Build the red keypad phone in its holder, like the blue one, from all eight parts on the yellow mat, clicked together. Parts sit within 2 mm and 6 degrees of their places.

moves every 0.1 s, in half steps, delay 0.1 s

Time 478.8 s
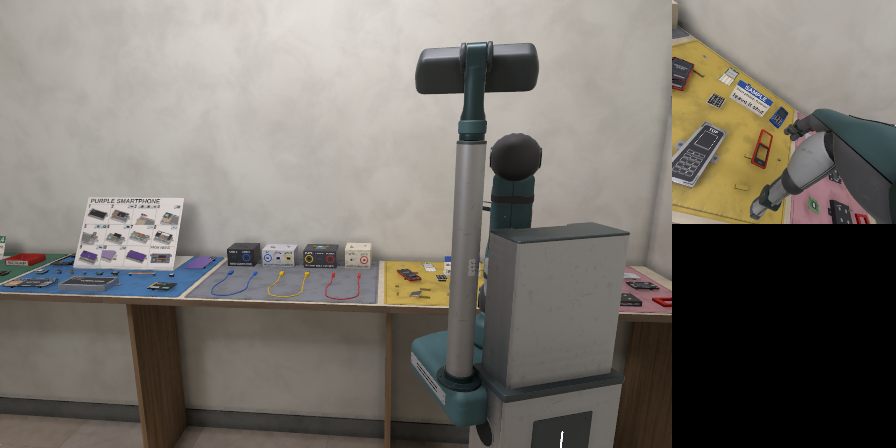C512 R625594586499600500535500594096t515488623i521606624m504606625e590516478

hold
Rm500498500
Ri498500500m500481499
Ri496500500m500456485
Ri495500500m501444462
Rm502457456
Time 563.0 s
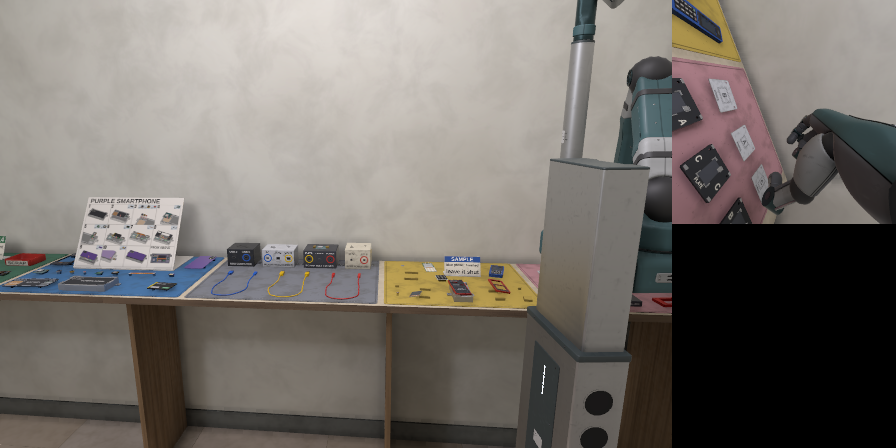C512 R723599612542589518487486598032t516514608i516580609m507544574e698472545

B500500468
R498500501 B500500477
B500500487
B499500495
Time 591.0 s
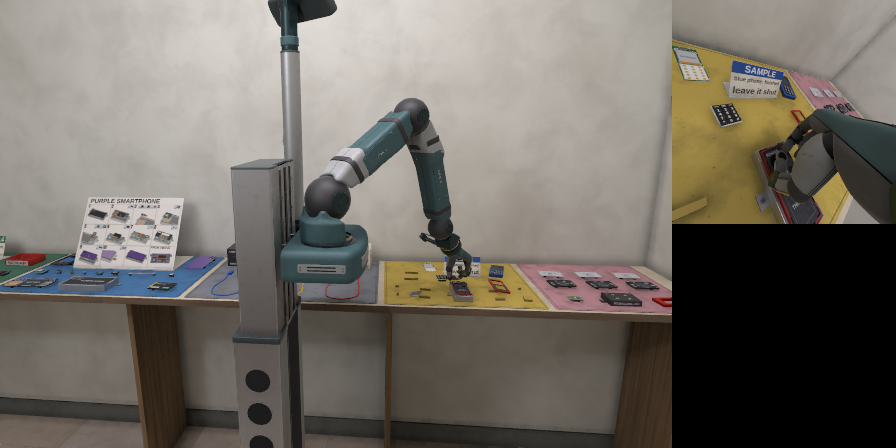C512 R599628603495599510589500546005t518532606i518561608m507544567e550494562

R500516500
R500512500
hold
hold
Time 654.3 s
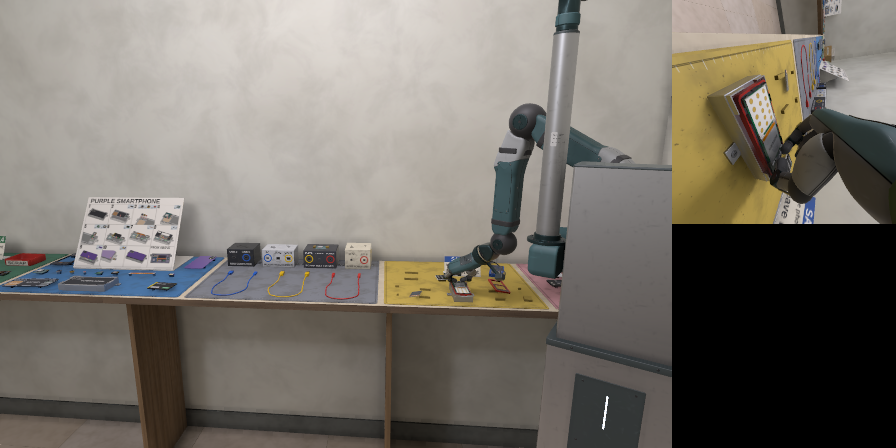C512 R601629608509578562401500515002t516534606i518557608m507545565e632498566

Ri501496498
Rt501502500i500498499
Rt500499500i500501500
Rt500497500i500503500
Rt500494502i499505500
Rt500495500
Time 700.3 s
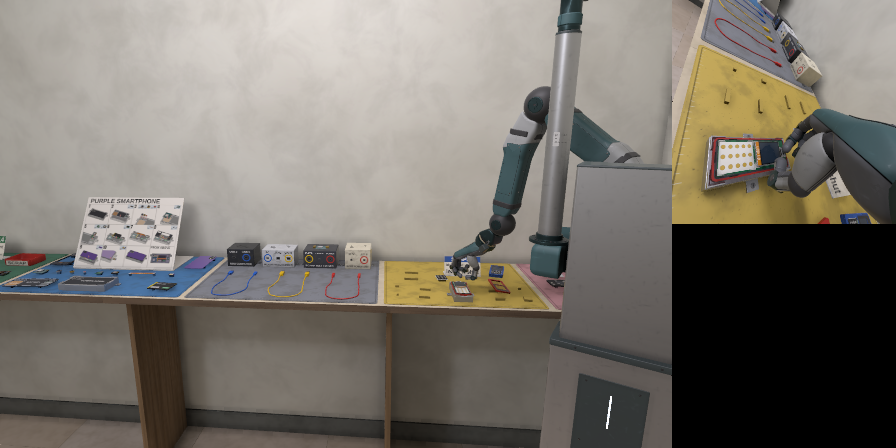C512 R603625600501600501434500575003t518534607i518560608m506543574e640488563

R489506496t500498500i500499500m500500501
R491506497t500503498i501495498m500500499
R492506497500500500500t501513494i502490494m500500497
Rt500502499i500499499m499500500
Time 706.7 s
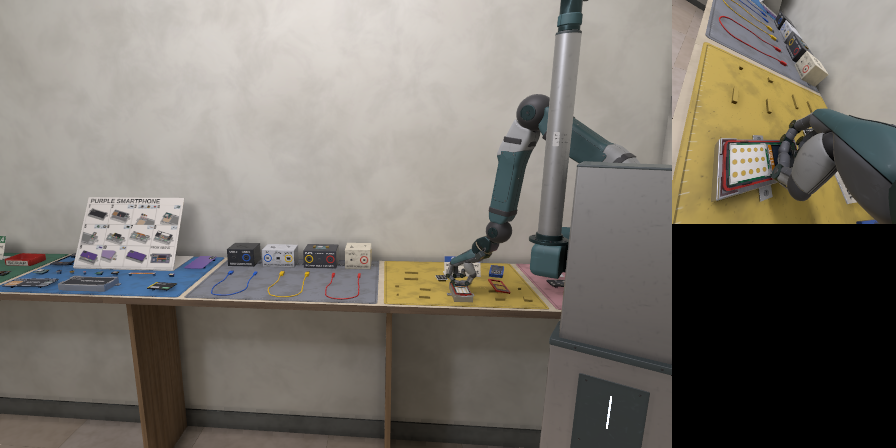C512 R601631599500600500434500575000t518541603i522551605m507544566e636492565

R502518501t504516490i504486490m500500497
R504524501t503512493i503489493m500500497
R506532502t502508496i502493496m500501497
R506538502497500497500t502504499i502497499
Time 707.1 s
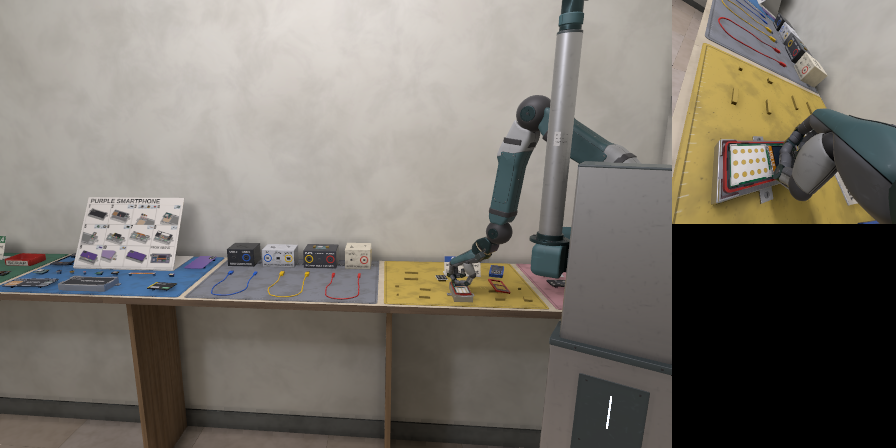C512 R600631599499600501434498575000t516541603i520551605m507544563e636493565

R506542500t501499502i501501502m500501497
R506544500t501498504i500503504m500501500
R509542499t500499504i499501504m500499503
R511542499t502510499i501492499m500499506
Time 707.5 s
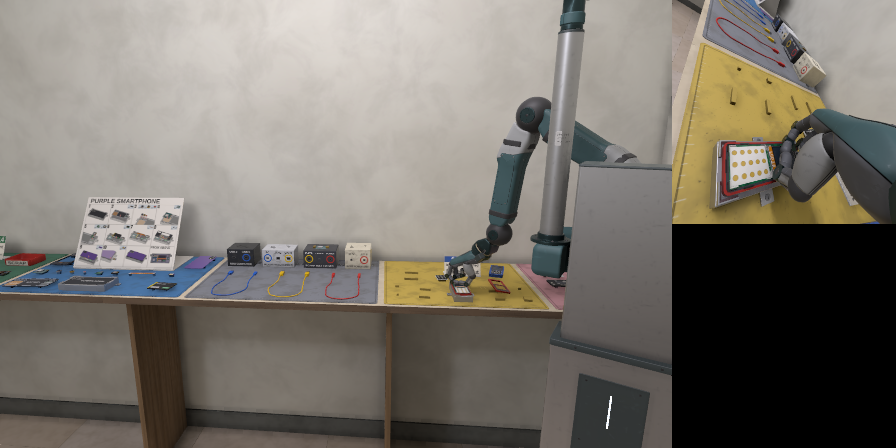C512 R600632600497600502434497575000t517541600i521551602m507546560e635494566

Rt504518493i503484493
R514536503t505522489i504480489m500500501
R514526503
R512508502t506523489i505479488m500500498
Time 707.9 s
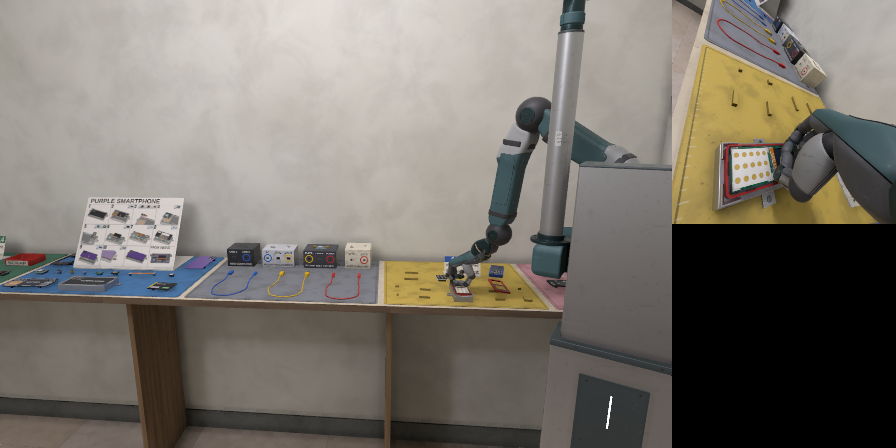C512 R599631599497600502434497575000t516541600i520552603m507545565e635494565

R512488502i505479487
R516468510499500496500t506523485i505478484
R523452520502500494500t506523482i506478481
R525456519t506524482m500501499
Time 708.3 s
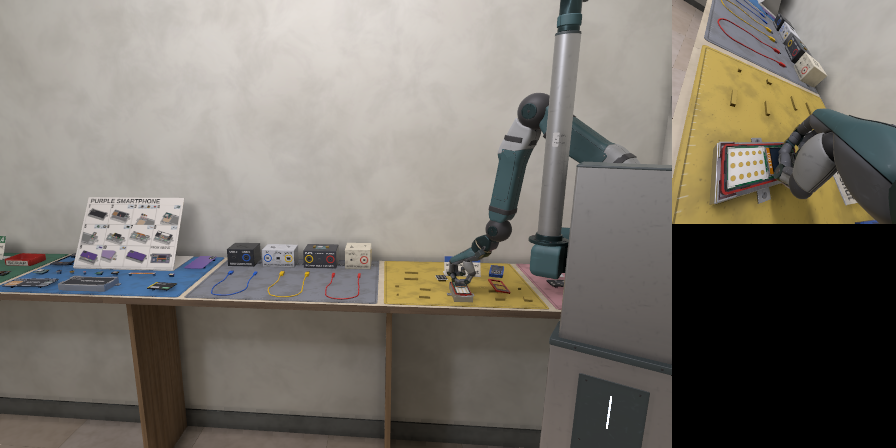C512 R601628600500600501434499575000t516542605i519551607m507544563e637490564

R521468518501500496500
R513484511t506521484i505480483m500501498
Rt505514489i504486489m500501497
R502500501500500500500t504510492i503490492
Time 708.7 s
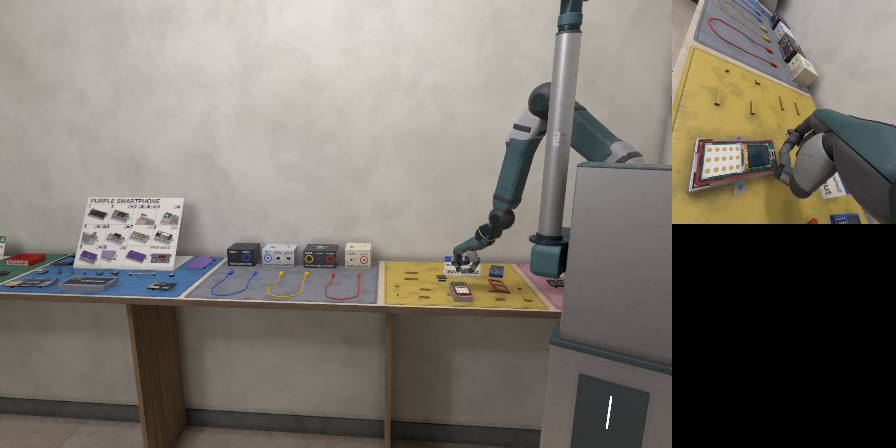C512 R605621603502600502434500575000t516543606i519551608m507545562e643485562

Rt503508494i503492494m500501498
Rt502505496i502496496m500501498
Rt502500499i501500499m500501498
Rt502498500i501502500m500499501
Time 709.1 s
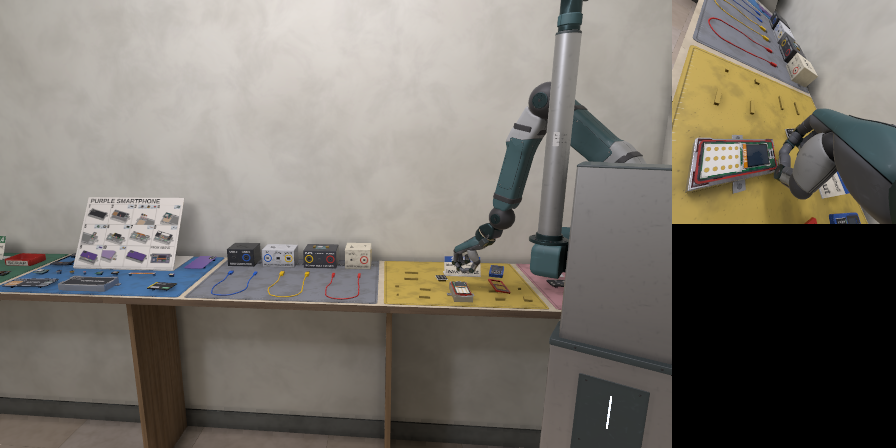C512 R605621603502600502434500575000t516542605i519550607m507547560e643485562

Rt501498500m500498505
Rm500498506
Rt501506496i501494496m499499506
R502500501t502514491i502487491
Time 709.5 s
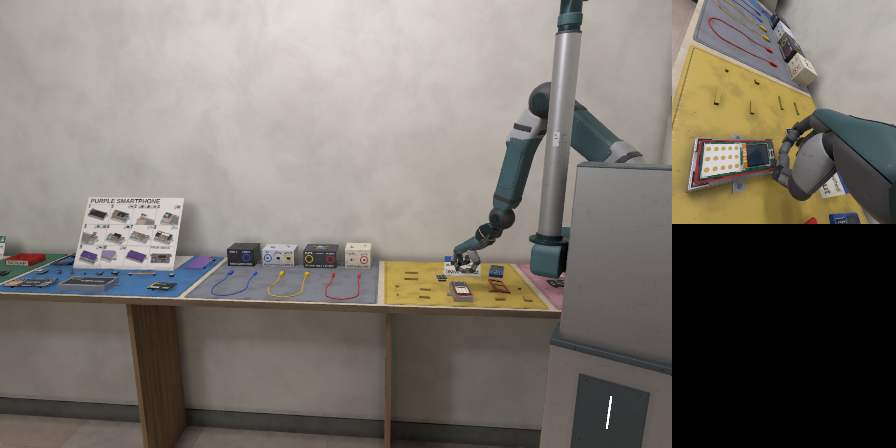C512 R605621603502600502434500575000t517540605i520553607m507545563e643485562

R507488504499504502500t501508494i501492493m500500503
R515470511499510504500t500494501i499506500m500499505
R527448520497516508500t499477502i498524502m500500503
R537432523497522508500t499474503i498528503m500500502
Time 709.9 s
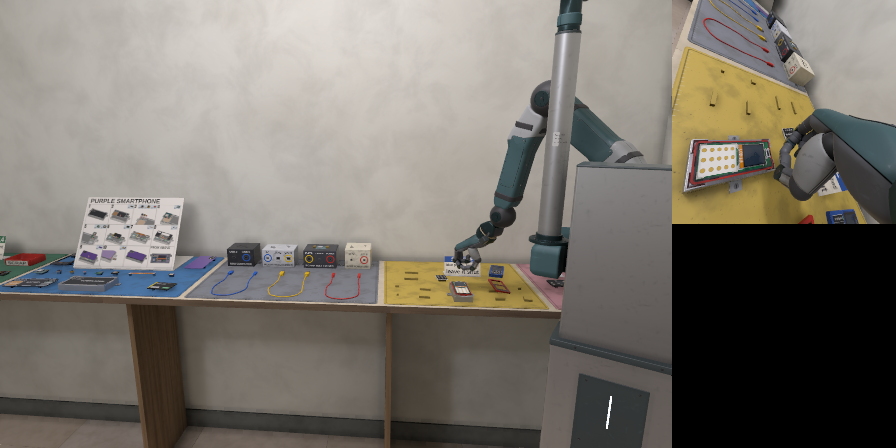C512 R606618604501600501436500577000t516541603i519551605m506544568e645483561

R538428525497524509500t499480502i497521502m500500505
R537434523497522509500t500492500i498508500
R531444521499518508500i499501500
R524456517500514506500t501500500i500499500
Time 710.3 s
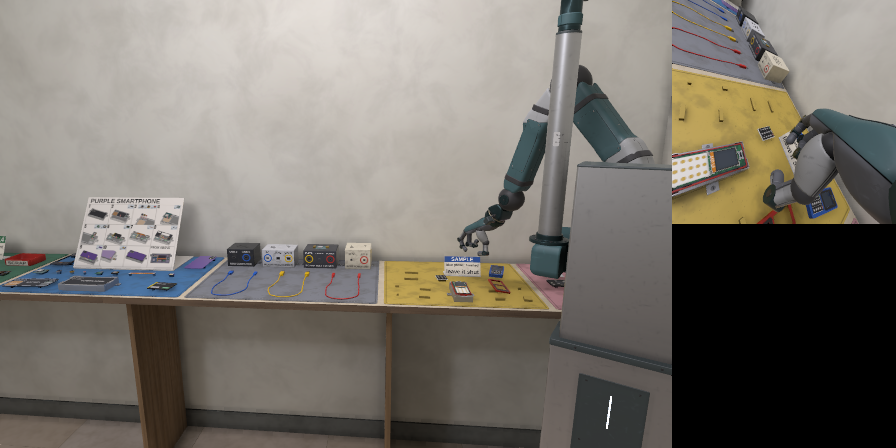C512 R613605609495600500450498586029t515517607i517578608m506544573e654474554

R518474510
R509490505500504500500t500501500i500499500
Rt500501500i500499500
hold
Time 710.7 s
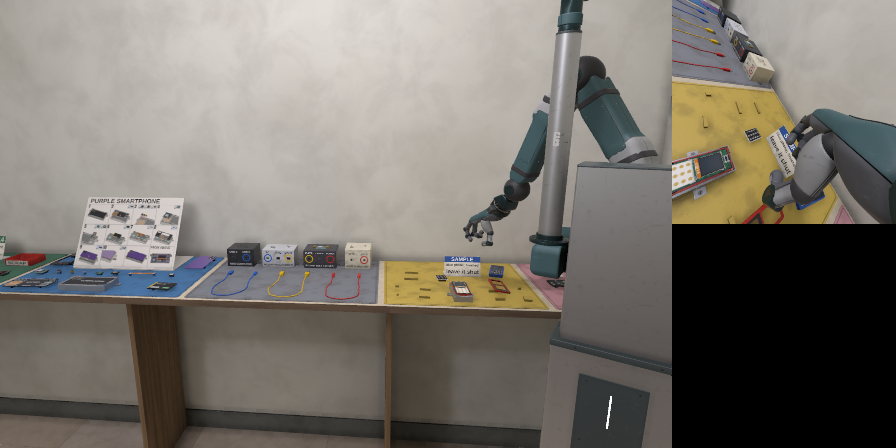C512 R616598611492600500455496589028t516517607i517577608m506544574e659470551

R500500500500500500500t500501500i500499500
Ri500499500 B500500497
B500500490
B500500480
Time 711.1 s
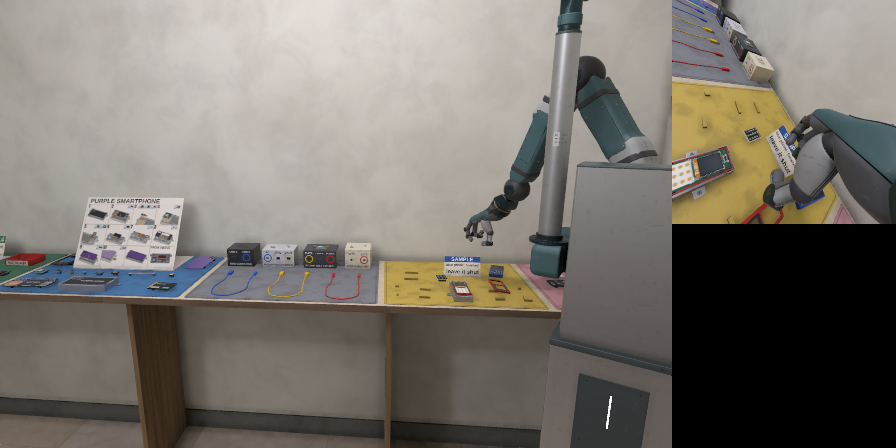C512 R617598611492600500456496590027t516518607i517576608m506544574e659470551

R502500501 B500500469
B500500460
B500500452
R502500500 B500500444
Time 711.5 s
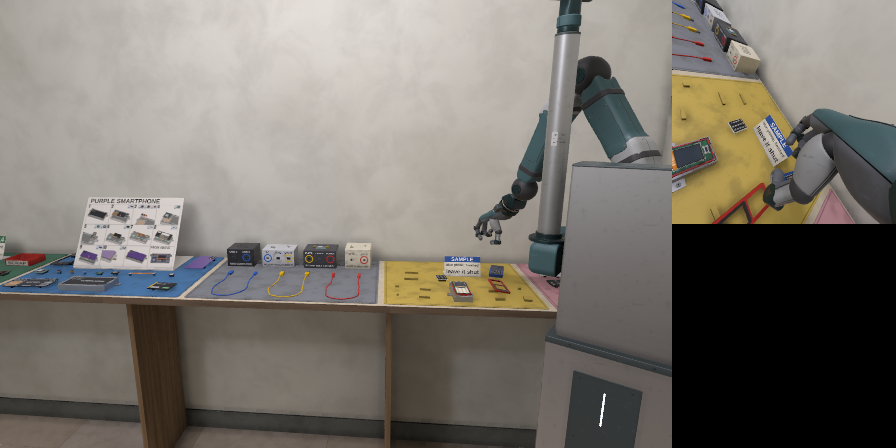C512 R625598615492600501463496593026t516518607i517575608m506544574e663470552

B500500436
B500500429
B500500425
B499500421
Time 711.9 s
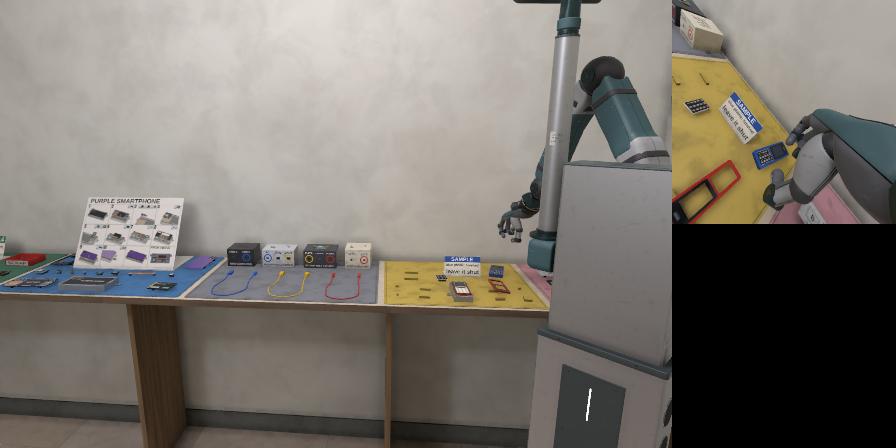C512 R646598622492600502480496598026t516518607i517575608m506544574e672470553

R502500498 B499500417
B500500414
B500500414
B500500414
